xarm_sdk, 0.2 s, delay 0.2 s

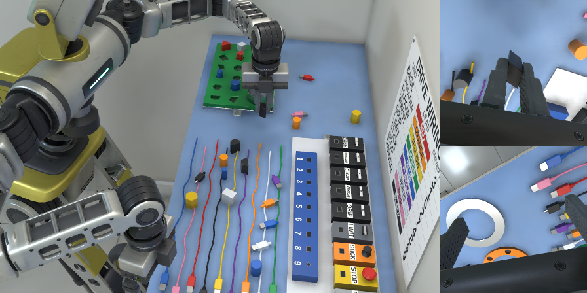R 380 -315 981, 0 0 -100, 0 100 0, 110. L 401 262 937, 1 0 -100, 94 35 0, 15. Base. Camera 680 -759 1800, -26 68 -69, 93 36 0
right.set_servo_cartesian([380.5, -315.2, 981.5, 179.9, 0.0, -180.0])
right.set_gripper_position(850)
left.set_servo_cartesian([400.9, 261.7, 937.5, 179.8, 0.4, 110.2])
left.set_gripper_position(115)
base.move(0.0, 0.0, 0.0)

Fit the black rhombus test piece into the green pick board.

right.set_servo_cartesian([380.4, -315.3, 981.6, 180.0, 0.0, -180.0])
left.set_servo_cartesian([320.9, 349.9, 937.5, 179.8, 0.1, 116.3])
left.set_gripper_position(0)
